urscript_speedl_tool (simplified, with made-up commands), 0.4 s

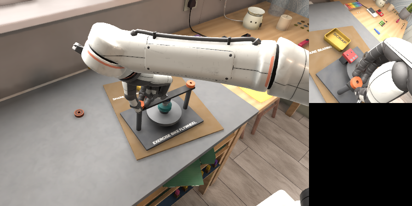R -6 500 501, -1 100 1, 60 0 80, 14, tips 12 48 175, 35 85 178, 9 82 177, -14 60 80, -31 60 72. Base. Camera 641, 5 70 71, 100 -7 0

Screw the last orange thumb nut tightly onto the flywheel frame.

speedl(in_tool([0.000, 0.001, -0.003, -0.01, 0.04, -0.44]), a=5)
rq_move(255)
set_thumb([0.006, 0.001, 0.000])
set_index([0.000, -0.002, -0.001])
set_middle([0.000, 0.000, 0.000])
set_ring([0.000, 0.000, 0.000])
set_little([0.000, 0.000, 0.000])
set_base([0.000, 0.000, 0.000])
